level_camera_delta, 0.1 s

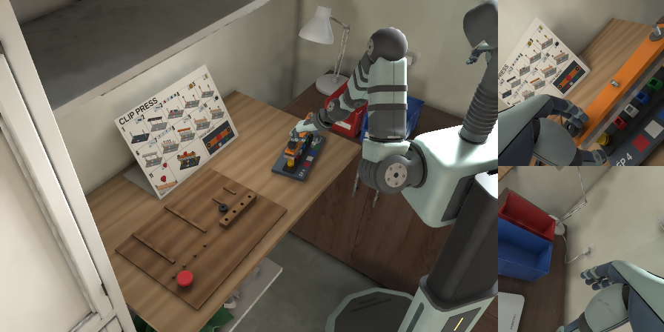R 761 774 1286, 0 100 0, -30 0 96, 81, tips 13 -10 103, 18 89 104, 3 90 105, -11 90 102. L 182 953 1124, 0 100 1, 90 1 -45, 42, tips 13 -13 104, 20 -66 106, 7 -68 105, -9 -34 55. Base. Camera 1091, 0 69 73, 100 0 0

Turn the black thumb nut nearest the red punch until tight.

R500499498500500500500 L498500477499499500496t500500500i500500500m499508499r500500499 B500500500
